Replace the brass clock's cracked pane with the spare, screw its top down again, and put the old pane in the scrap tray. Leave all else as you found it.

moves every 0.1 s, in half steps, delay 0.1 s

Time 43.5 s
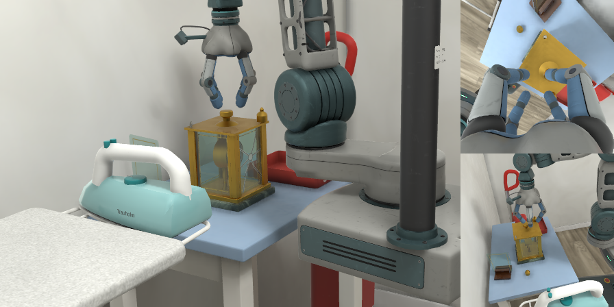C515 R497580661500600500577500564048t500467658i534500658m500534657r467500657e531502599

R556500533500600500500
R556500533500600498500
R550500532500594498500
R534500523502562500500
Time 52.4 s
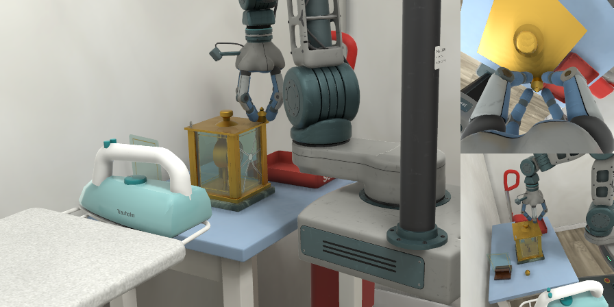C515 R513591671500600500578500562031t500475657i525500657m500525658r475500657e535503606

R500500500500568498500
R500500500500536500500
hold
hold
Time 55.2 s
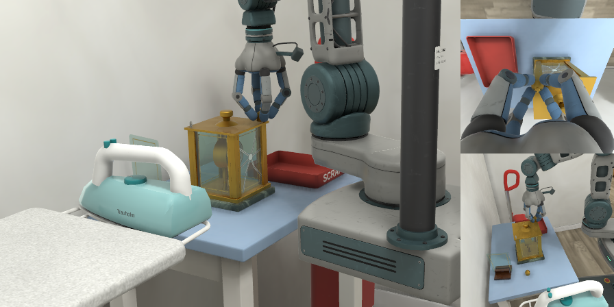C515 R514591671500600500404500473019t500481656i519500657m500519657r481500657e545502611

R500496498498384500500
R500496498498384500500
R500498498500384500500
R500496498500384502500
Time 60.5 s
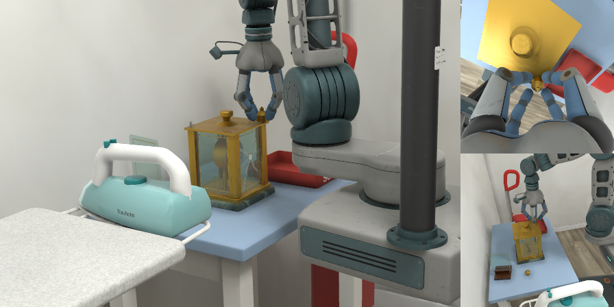C515 R513591671500600500584500554030t500475657i525500658m500525658r475500657e534503606

R500500500502536500500
hold
hold
hold
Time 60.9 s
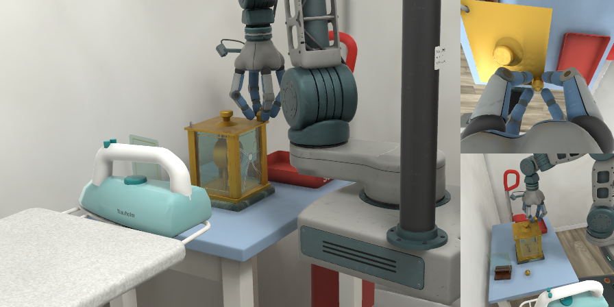C515 R513591671500600500597500525030t500475657i525500658m500525658r475500657e533503605

hold
hold
R500502500
hold
hold
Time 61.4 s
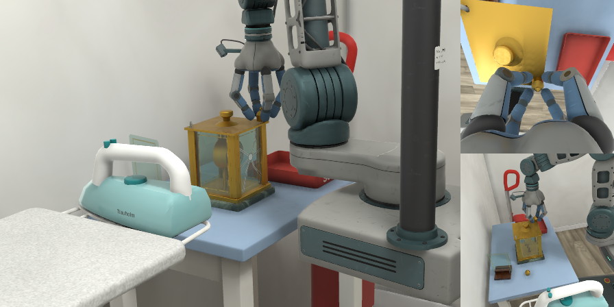C515 R513591671500600500597500525030t500475657i525500658m500525658r475500657e533503605

hold
R500500500500496500500t500505500i494500500m500495500r504500500
R500500500500492500500
R500500500500492500500t500505500i494500499m500495500r504500500
R500500500500490500500t500505500i494500500m500500499r505500500
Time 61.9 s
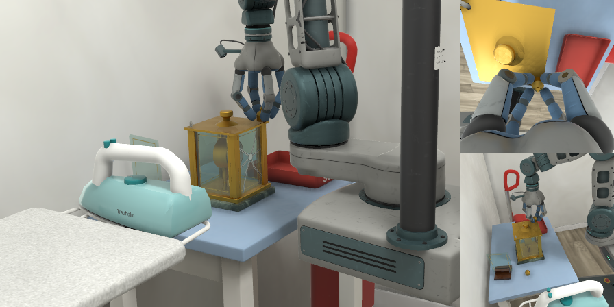C515 R513591671500600500596500529023t500479658i521500658m500522658r478500657e533503605

R500500500500486500500t500501500i499500499m500500499
R500500500500480500500t500502499i497500498m500496498r501500499
R502500500498462500500t500506497i490500495m500489496r507500496
R500500500498442500500t500509495i485500492m500484493r513500493
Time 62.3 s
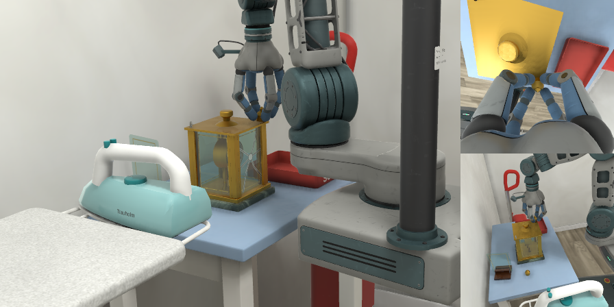C515 R513591671500600500591500541022t500481658i520500658m500521657r479500658e534503606

R500500500500416502500t500509496i485500493
R500498500500396502500t500510495i484500492m500484493r514500493
R500498500500386500500t500511495i482500492m500482492r516500492
R500498500500384500500t500512494i481500490m500481491r517500491
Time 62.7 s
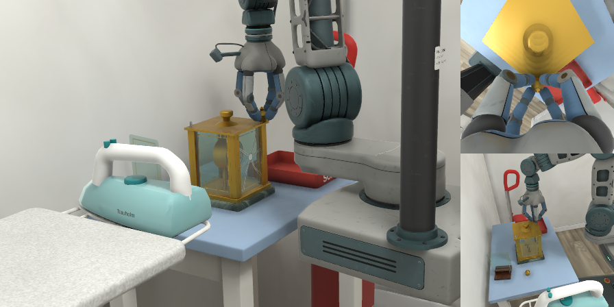C515 R513591671500600500548500588019t500482657i519500657m500520657r480500657e536503606

R500498500500382500500i482500491
R500498502498382500500
R500498502498384500500
R500498500498384500500
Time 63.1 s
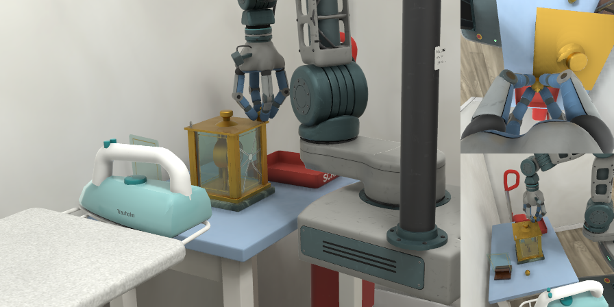C515 R514591671500600500465500594019t500482657i519500657m500520657r481500657e539503608

R498498500500384502500
R498498500500384502500
R498498500500384500500e511500508
R498498500500384500500
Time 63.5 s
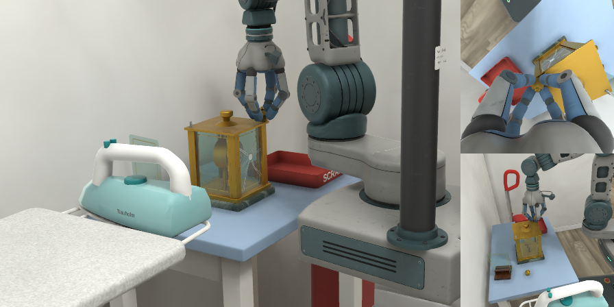C515 R514591671500600500407500536019t500482657i519500657m500520657r481500657e543502609

R498498500498384500500
R498498500498384500500
R498498500500384500500
R498498498500384500500
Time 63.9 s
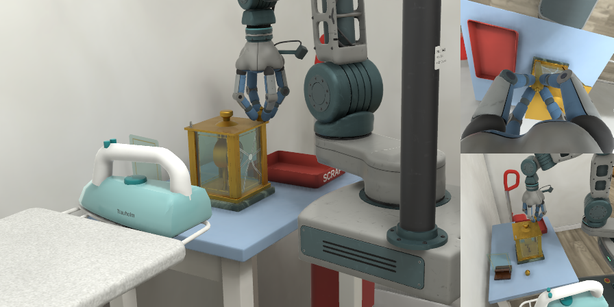C515 R514591671500600500411500454019t500482657i519500657m500520657r481500656e547502612

R498498498500384500500
R498498498500382500500
R500498498500382502500
R500498498498388502500
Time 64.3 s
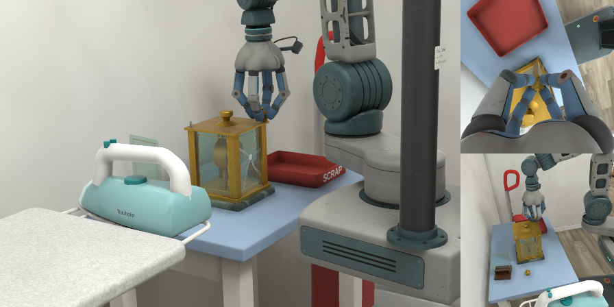C515 R514591671500600500477500403019t500482657i519500657m500520657r481500656e551502614

R500498498498408500500
R500498498500434500500
R500498498500464500500
hold
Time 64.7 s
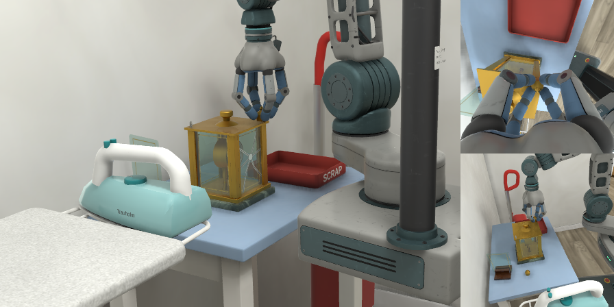C515 R513591671500600500536500407019t500482657i519500657m500520657r481500657e554502617

hold
hold
R500498498500504500500t500506497i490500495m500491496r508500496
R500498498500510500500t500501500i501500500m500500499r501500500
R500498498500526500500t500498500i502500500m500502500r498500500
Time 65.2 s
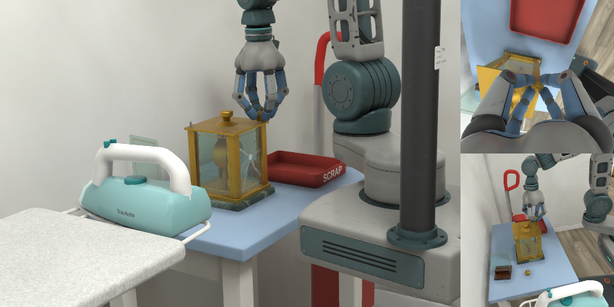C515 R513591671500600500537500407019t500482657i519500658m500520657r481500657e554502617

R500498498500544500500t500496500i504500500m500504500r496500500
R500500498500576500500r496500500
R500500500500604500500t500498500r498500500
R500500500500618498500e475500484
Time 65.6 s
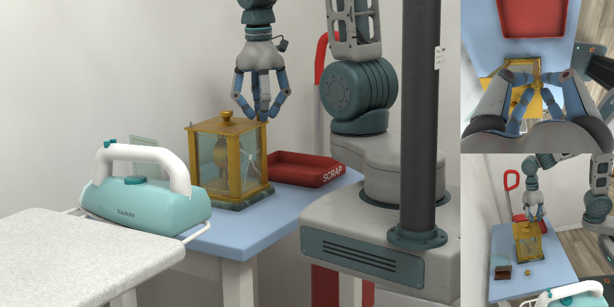C515 R513591671500600500505500400027t500478657i523500658m500523658r477500657e553502616

R500500500502622498500t500499500i501500500
R500500500502622498500t500498500i501500500r499500500
R500498500500620500500
R500500500500620500500
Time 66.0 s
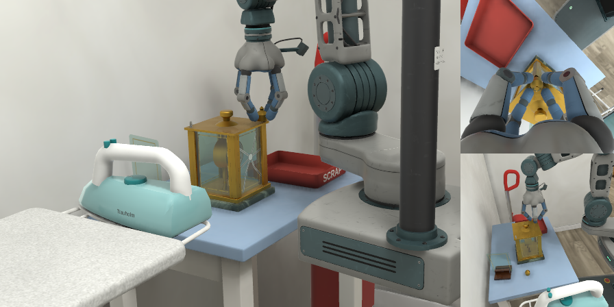C515 R513591671500600500426500433029t500476657i524500658m500524658r476500657e548502612

R500500500500622500500
R500500500500622498500
R500500500500620498500
R500500500502620500500
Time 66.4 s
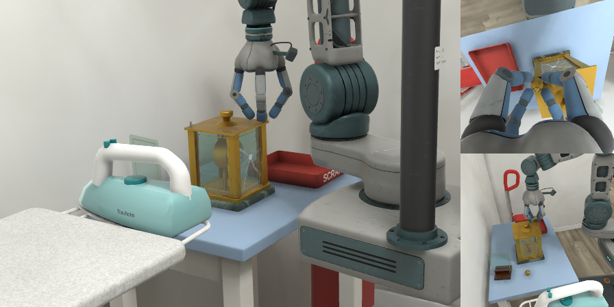C515 R513591671500600500401500515030t500475657i525500658m500524658r476500657e544502610

R500500500502620500500
R500500500500620500500
R498500500500620500500
R500500500500620500500
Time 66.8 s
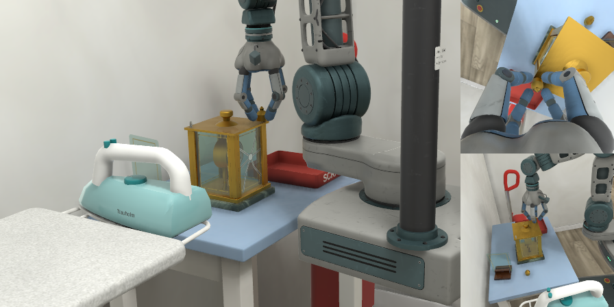C515 R513591671500600500448500586030t500475657i525500658m500524658r476500657e540503608

R500500500500622498500
R500500500500622498500
R500500500500620500500
R500498500502620500500
